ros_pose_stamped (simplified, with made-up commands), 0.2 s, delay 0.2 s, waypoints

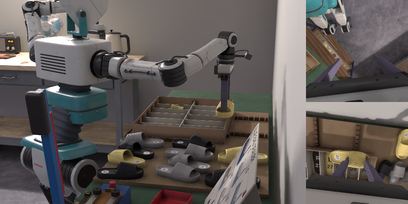R 326 -585 147, 0 0 -100, -90 -44 0, 61. L 393 272 250, 0 0 -100, 0 100 0, 128. Base. Camera -1180 -1549 626, 72 65 -26, 66 -75 -1
right_pose: {position: {x: 0.3259, y: -0.5851, z: 0.1472}, orientation: {x: 0.849, y: -0.529, z: 0.000, w: 0.002}}
right_gripper: {position: 0.0609}
left_pose: {position: {x: 0.3933, y: 0.2720, z: 0.2503}, orientation: {x: -0.001, y: 1.000, z: 0.000, w: 0.001}}
left_gripper: {position: 0.1280}
base: {forward: 0.0000, left: 0.0000, turn_left: 0.000}

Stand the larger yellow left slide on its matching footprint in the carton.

right_pose: {position: {x: 0.3811, y: -0.5274, z: 0.1480}, orientation: {x: 0.982, y: -0.189, z: 0.000, w: -0.002}}
right_gripper: {position: 0.0552}
left_pose: {position: {x: 0.3930, y: 0.2731, z: 0.2503}, orientation: {x: -0.001, y: 1.000, z: 0.000, w: 0.001}}
base: {forward: -0.0001, left: 0.0001, turn_left: 0.000}
